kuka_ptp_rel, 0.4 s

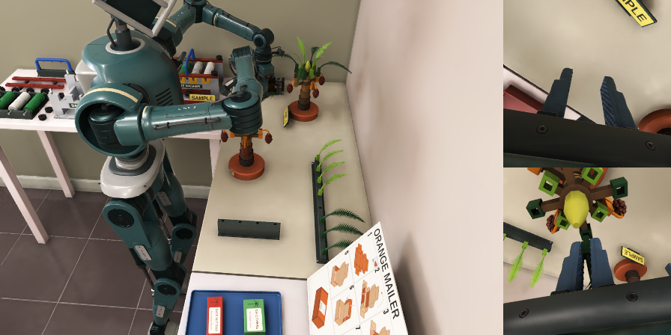R joints 97 -1 -91 98 -95 79 -126, 370 134 1095, 18 18 -97, -71 70 0, 10. L joints 98 82 -109 110 87 -80 55, 379 414 1011, 0 1 -100, 45 -89 -1, 35. Torso joints 496. Base. Camera 429 -978 1823, -5 75 -66, 100 7 0

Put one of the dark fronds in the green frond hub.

R: PTP_REL {A1 -0.81, A2 -0.07, A3 -0.92, A4 0.04, A5 -0.96, A6 -0.77, A7 0.22}
R: GRIP(0.0)
